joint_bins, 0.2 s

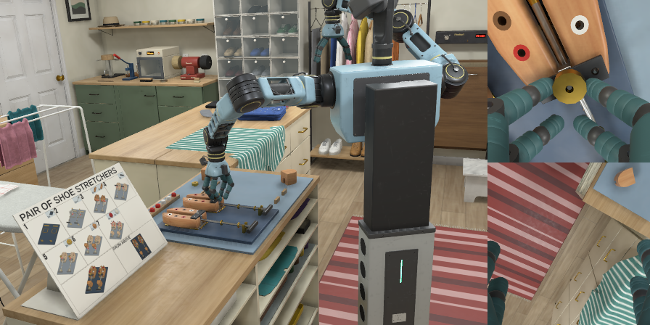R joints 134 -13 -120 35 147 -105 -45, 469 62 1375, 0 0 -100, 0 100 0, 112, tips 19 -66 131, 19 66 131, -19 66 131, -19 -66 131. L joints 72 134 -111 119 -96 55 -68, 123 562 959, 0 0 -100, 60 -80 0, 23, tips 18 20 131, 19 -19 131, -19 -12 129, -19 12 129. Torso joints 829. Base. Camera -1503 590 1605, 95 -7 -31, -9 -99 -5

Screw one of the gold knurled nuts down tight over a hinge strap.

128 128 128 128 128 128 128 255 128 128 128 128 128 128 128 128 128 128 128 128 125 127 129 125 132 126 81 14 128 123 126 128 135 124 128 135 125 128 120 125 128 128 128 128
